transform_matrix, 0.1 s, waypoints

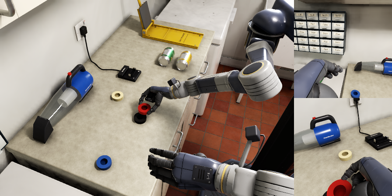R 518 -311 54, 72 12 -68, 18 -98 1, 34, tips 15 12 124, 15 77 125, 6 45 62, -10 43 56, -22 42 51. L 597 75 288, 0 -72 -69, -91 29 -30, 96, tips 15 12 123, 21 -106 124, 4 -106 125, -13 -107 122, -28 -104 102. Camera 794 356 830, -28 -65 -71, -92 39 0
right matrix: 0.669 0.176 0.722 0.518 0.128 -0.984 0.122 -0.311 0.732 0.011 -0.681 0.054; gripper: 0.034; thumb: 0.015 0.012 0.124; index: 0.015 0.077 0.125; middle: 0.006 0.045 0.062; ring: -0.010 0.043 0.056; little: -0.022 0.042 0.051
left matrix: -0.416 -0.909 -0.004 0.597 -0.627 0.290 -0.723 0.075 0.659 -0.299 -0.691 0.288; gripper: 0.096; thumb: 0.015 0.012 0.123; index: 0.021 -0.106 0.124; middle: 0.004 -0.106 0.125; ring: -0.013 -0.107 0.122; little: -0.028 -0.104 0.102

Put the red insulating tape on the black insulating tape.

right matrix: 0.668 0.185 0.720 0.535 0.137 -0.983 0.125 -0.302 0.731 0.016 -0.682 0.045; gripper: 0.018; thumb: 0.016 0.027 0.123; index: 0.017 0.063 0.123; little: -0.021 0.041 0.051
left matrix: -0.417 -0.909 -0.003 0.597 -0.627 0.290 -0.723 0.076 0.658 -0.300 -0.691 0.288
